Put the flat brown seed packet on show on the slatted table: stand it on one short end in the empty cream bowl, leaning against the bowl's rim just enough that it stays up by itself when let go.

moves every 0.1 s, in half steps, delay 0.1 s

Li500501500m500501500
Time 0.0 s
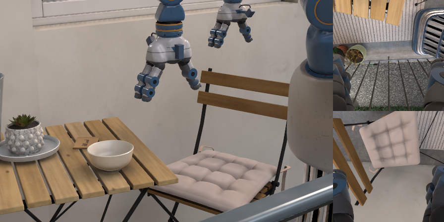C517 R554577689500600500417500444115t500428616i515570617m485570617e619485671 L502579549500600500583500556115t500572616i515429617m485429617e551466560

L491504513502498502500t500495500i500506500m500506500
L475512536501496506500t500488500i500512500m500512500
L458520557502494509500t500488500i500511500m500511500
L447524573504490511500t500490499i500511499m500511499
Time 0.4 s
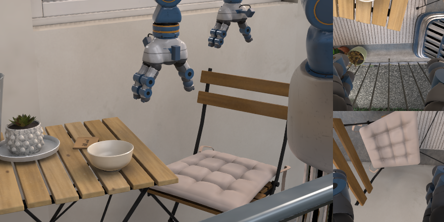C517 R554577689500600500417500444115t500428616i515570617m485570617e619485671 L498581555497600501581502558104t500565617i515438618m485438618e550467561

L443528580505488515500t500490499i500511499m500511499
L441530584505490517500t500489500i500511500m500511500
L441530584505490517500t500488500i500512500m500512500
L441532584505488515500t500488500i500512500m500512500
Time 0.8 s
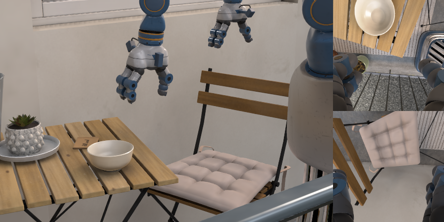C517 R554577689500600500417500444115t500428616i515570617m485570617e619485671 L486588572486599503576508565080t500553616i515450617m485450617e542472567

L441534582505486517500t500488500i500512500m500512500
L441534582504486519500t500488500i500512500m500512500
L441534582506486520500t500488500i500512500m500512500
L443536581506486520500t500488500i500512500m500512500
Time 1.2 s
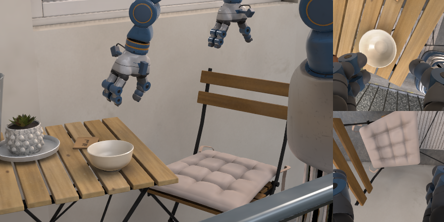C517 R554577689500600500417500444115t500428616i515570617m485570617e619485671 L473595591474596505567515572054t500539616i515463618m485463618e533479579

L443540581506484522500t500488500i500512500m500512500
L443542581506484524500t500497499i500503499m500503499
L444546579507482526500t500498500i500502500m500502500
L446550575509480528500t500499500i500501500m500501500
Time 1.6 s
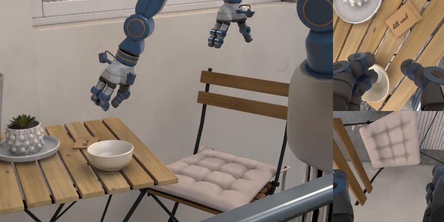C517 R554577689500600500417500444115t500428616i515570617m485570617e619485671 L459606611456590505553522582034t500529616i515472617m485472617e527494601

L450552570508478530500t500496499i500503499m500503499
L455554562508478530500t500497500i500503500m500503500
L466554550508478530500i500501500m500501500
L473552535508476530500t500497499i500503499m500503499
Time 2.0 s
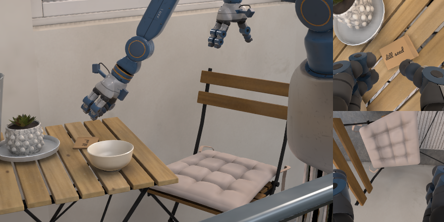C517 R553577689500600500417500444115t500428616i515570617m485570617e619485671 L449618625437578502534525591029t500526616i515475617m485475617e528512620

L481548523506478530500t500499500i500501500m500501500e532596578
L491546513507480528500t500497499i500502499m500502499e534594566
L497532505504486519500t500500501i500501501m500501501e526566542
L498512500502494509500t500499500i500501500m500501500
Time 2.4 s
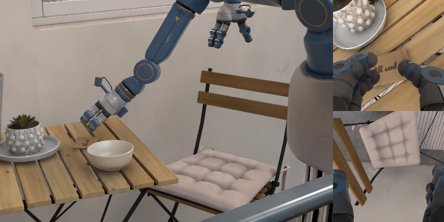C517 R554577689500600500417500444115t500428616i515570617m485570617e619485671 L447627629425566496517525595026t500525615i515476617m485476617e533527632

Lt500497498i500503499m500503499
Lt500501500i500501500m500501500
hold
Lt500502501i500499501m500499501
hold
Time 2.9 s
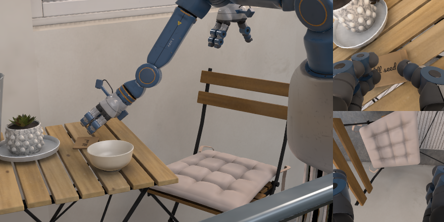C517 R553577689500600500417500444115t500428616i515570617m485570617e619485671 L446627629423564495515525596025t500525615i515477617m485477617e534530634

L503500496
hold
L500498498
hold
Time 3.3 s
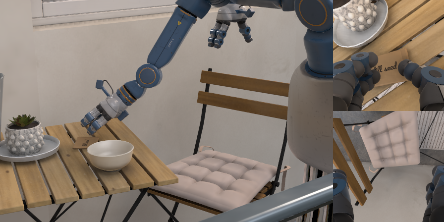C517 R553577689500600500417500444115t500428616i515570617m485570617e619485671 L446627628423564495515525596026t500525616i515477618m485477618e534530633

hold
L476500497
L452502497
L442506493
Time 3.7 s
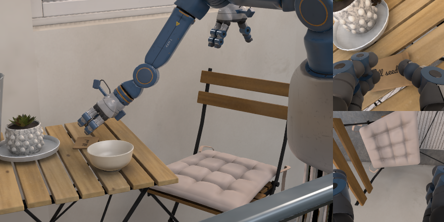C517 R554577689500600500417500444115t500428616i515570617m485570617e619485671 L443627628423564495515525596026t500525616i515477618m485477618e534531633

L444510493500498500500
L456514495
L470520498
L484522497
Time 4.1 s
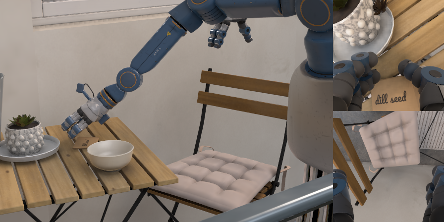C517 R554577689500600500417500444115t500428616i515570617m485570617e619485671 L432630627424564494514525596026t500525616i515477618m485477618e531541629

L496520499
L515512499
L533506498
L551500500
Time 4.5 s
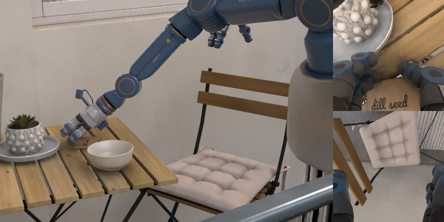C517 R553577689500600500417500444115t500428616i515570617m485570617e619485671 L433634626423564494514525596026t500525616i515477618m485477618e530546628

L564500498
L569500499
L571500500
L571500500500500500500e526468525
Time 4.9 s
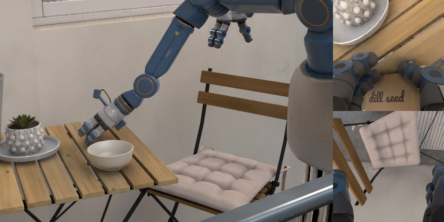C517 R553577689500600500417500444115t500428616i515570617m485570617e619485671 L446634626423564495514525596026t500525616i515477618m485477618e532537632

L566500497500502500500
L551500500500512500500
L538500503500524500500
R500498498 L530500504500530500500
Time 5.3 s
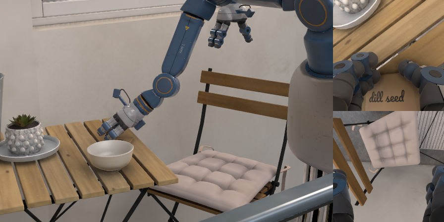C517 R554577689500600500417500444115t500428616i515570617m485570617e619485671 L459634627423564500520525595026t500525616i515477618m485477618e535530635

L528500503500532500500
L528500503500534500500
L528500502500534500500t500500501
L529500498500532500500e485496481
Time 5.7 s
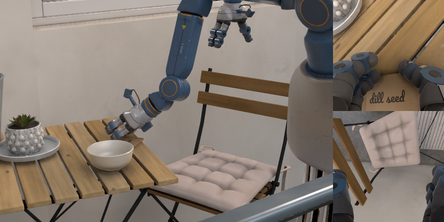C517 R554577689500600500417500444115t500428616i515570617m485570617e619485671 L466634627426564521545526585026t500525616i515477618m485477618e530526628

L529500496500532500500e487500483
L528500493500532500500e485500481
L526500493500534500500t500501500
L526500491500534500500
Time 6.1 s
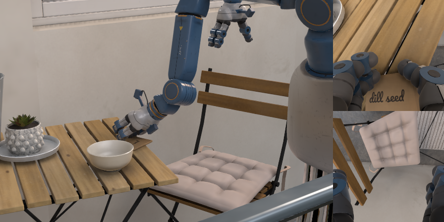C517 R554577689500600500417500444115t500428616i515570617m485570617e619485671 L472634627432564536562525574025t500524616i515477618m485477618e528526625

L526500491500532500500
L522500490500526500500
L518498491500522500500t500501500
L509486496
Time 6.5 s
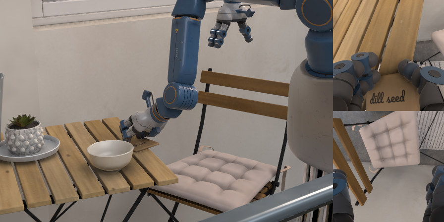C517 R554577689500600500417500444115t500428616i515570617m485570617e619485671 L478633625442564551578526557026t500525616i515477618m485477618e524527620

L502474500498502500500t500501500e507476505
L502474500491494504500
L507480495482488509500t500499500
L516486491478484510500t500499500
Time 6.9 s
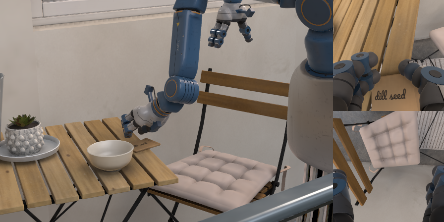C517 R554577689500600500417500444115t500428616i515570617m485570617e619485671 L479629624439565545576532557027t500526616i515477618m485477618e527521623

L525490487478484510500
L534494480475484511500
L539496477477484512500e548506554
L542496476480486508500e549512551
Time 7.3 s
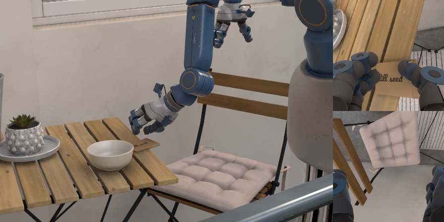C517 R554577689500600500417500444115t500428616i515570617m485570617e619485671 L484627621430566528567546559026t500525616i515477618m485477618e534520631

L540498475482490507500e539512538
L524500484489494506500
hold
hold
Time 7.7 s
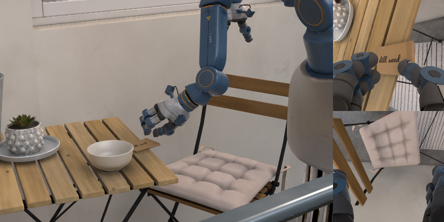C517 R554577689500600500417500444115t500428616i515570617m485570617e619485671 L491627617426565516561555558026t500525616i515477618m485477618e542522639

hold
L502498500
hold
L504498503493496503500t500499500i500501500m500501500
L508496512482488509500
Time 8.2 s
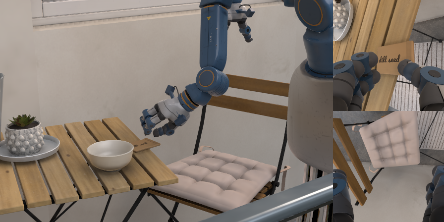C517 R554577689500600500417500444115t500428616i515570617m485570617e619485671 L491627617426565516561555558026t500525616i515477618m485477618e542522640

L515498519473482513500
L516502524471480515500
L513508525471480515500
L511512525471480515500
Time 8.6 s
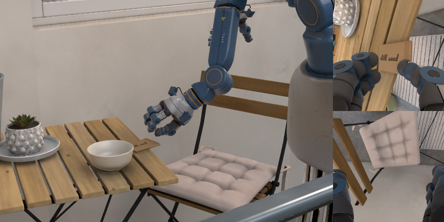C517 R554577689500600500417500444115t500428616i515570617m485570617e619485671 L493627621420560497549569553024t500524616i515477618m485477618e557526650

L512516523471482515500
L508520522473484515500e580570520
L504522521473484515500e526552503
L501526515473480513500e481534494
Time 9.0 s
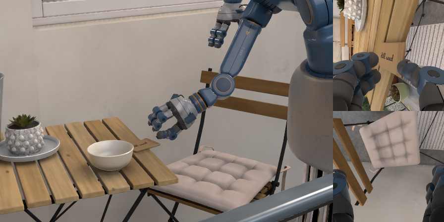C517 R554577689500600500417500444115t500428616i515570617m485570617e619485671 L495630626416547475534584542024t500524616i515477618m485477618e579540658

L501526506471480513500e460538488
L496522501469480514500
L491518496471480515500
L488520489471480515500
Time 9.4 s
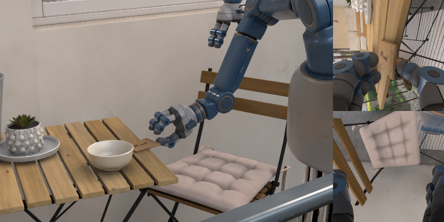C517 R554577689500600500417500444115t500428616i515570617m485570617e619485671 L495636628417528452518595525024t500524616i515477618m485477618e570552654

L486516489471482513500
L484510487475486511500
L486504487482490509500
L491500492491494504500
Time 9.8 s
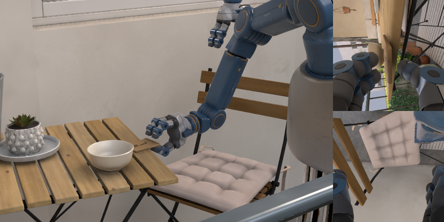C517 R554577689500600500417500444115t500428616i515570617m485570617e619485671 L492639626422511438508599508024t500524616i515477618m485477618e565563650

hold
hold
hold
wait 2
L500500502
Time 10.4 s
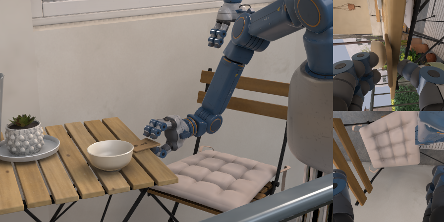C517 R554577689500600500417500444115t500428616i515570617m485570617e619485671 L491639625424507436506600505024t500524616i515477618m485477618e563565648

hold
hold
hold
L498498498t500495500i500505500m500505500
L496498497
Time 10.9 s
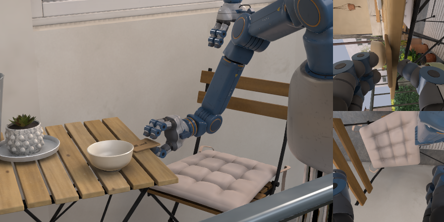C517 R554577689500600500417500444115t500428616i515570617m485570617e619485671 L491640625423507436506600505024t500524616i515477618m485477618e563566648

Lt500495500i500506500m500506500
Lt500494500i500506500m500506500
Lt500495500i500506500m500506500
Lt500494500i500507502m500507502
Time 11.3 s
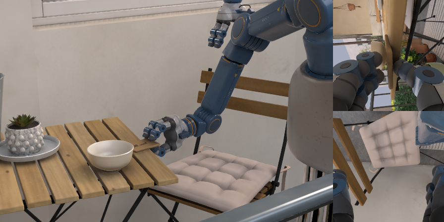C517 R554577689500600500417500444115t500428616i515570617m485570617e619485671 L490639625423507436506600505012t500518616i515483618m485483618e563566648

Lt500494500i500508502m500508502
L500496498t500494500i500508500m500508500
L500478498t500498499i500506499m500505499
L499458496t500496497i500504497m500504497
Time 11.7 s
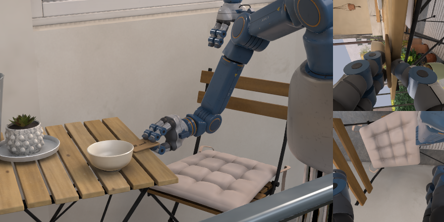C517 R554577689500600500417500444115t500428616i515570617m485570617e619485671 L490639625423507436506600505003t500514618i515488621m485488621e563565648

L496438491505502495500t500494495i500505496m500505496
L491422482509502487500t500492495i500506495m500506496e507394526
L486414469514502480500t500493496e502374519
Re498498502 L482414458519504477500e495368507
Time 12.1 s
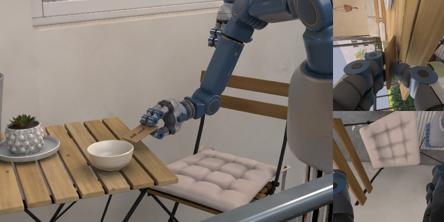C517 R554577689500600500417500444115t500428616i515570617m485570617e619485671 L489624622423515438512599509001t500512616i515489620m485488620e564550653

L478426447522504474500t500495497e489378494
L476440438520502471500e478392479
L474452434520502471500
L471462431522504474500
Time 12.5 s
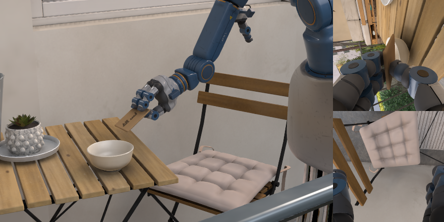C517 R554577689500600500417500444115t500428616i515570617m485570617e619485671 L483608609428543445535590525001t500512615i515488620m485488620e560518650

L469474431522504474500
L471484429520504471500
L474494434520502473500
L475502440517502477500
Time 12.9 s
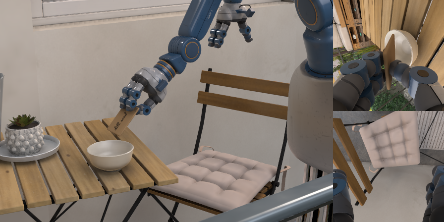C517 R554577689500600500417500444115t500428616i515570617m485570617e619485671 L476604594438564455553577537001t500512615i515488620m485488620e548505638

L479508451514504480500
L481510462513504484500
L490506478508502491500
hold
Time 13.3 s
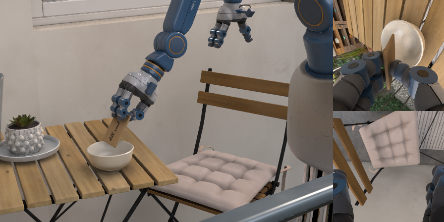C517 R554577689500600500417500444115t500428616i515570617m485570617e619485671 L473606585445575462561567542001t500512615i515488620m485488620e538499625

hold
hold
L502518502
L503534505498500500500
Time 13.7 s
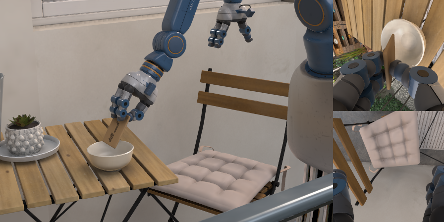C517 R554577689500600500417500444115t500428616i515570617m485570617e619485671 L473607585445575462562566542001t500512615i515488620m485488620e537498623

L501540504
L501538504498500498500
L502532502
L502524500
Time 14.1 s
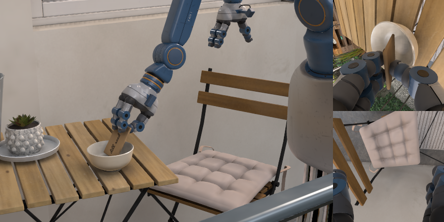C517 R554577689500600500417500444115t500428616i515570617m485570617e619485671 L473615586446575461563566541001t500512615i515488620m485488620e534506625

L502516500
L500510500
hold
hold
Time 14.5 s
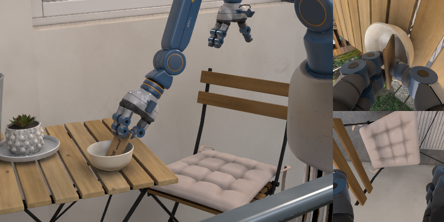C517 R554577689500600500417500444115t500428616i515570617m485570617e619485671 L473619586446575462563566541001t500512615i515488620m485488620e533509625

hold
L502500498t500498499i500504498m500504498
L500502500t500501500i500501500m500501500
L500500500i500497499m500496499
L502496500t500501500i500495500m500497498
L505494503t500502499i500496498m500495499
